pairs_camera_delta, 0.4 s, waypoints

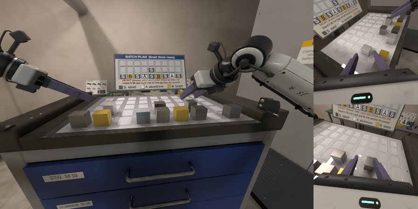R 148 -39 479, -25 28 93, 95 -10 28, 60. L -274 -32 410, 60 36 72, 69 24 -69, 60. Base. Head 2 19. Camera 448, 0 -95 -33

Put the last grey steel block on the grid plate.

R: position x=+18 y=+1 z=+9 rotation rx=+0.0 ry=+9.4 rz=+3.2 | L: position x=+0 y=+1 z=+0 rotation rx=+0.0 ry=+0.2 rz=+0.1 | base forward=+0 left=+0 turn_left=+0.0 | head pan=-0.1 tilt=+0.0
